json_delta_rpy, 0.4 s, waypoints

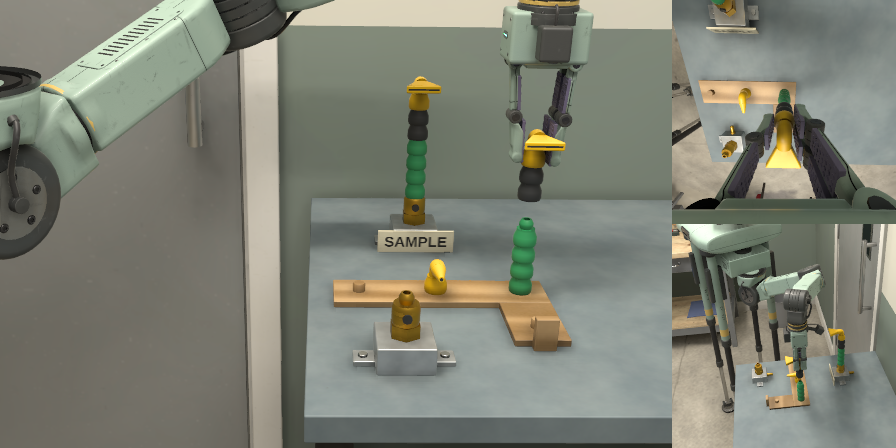R 793 -101 1027, -1 0 -100, 91 -41 -1, 24. Base. Camera 186 -847 1291, 41 84 -36, 90 -43 1

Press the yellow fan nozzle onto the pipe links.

{"arm": {"position": {"x": 0.3, "y": 0.8, "z": -3.1}, "rotation": {"roll": 0.2, "pitch": -0.5, "yaw": 0.0}, "grip": 0.00}}
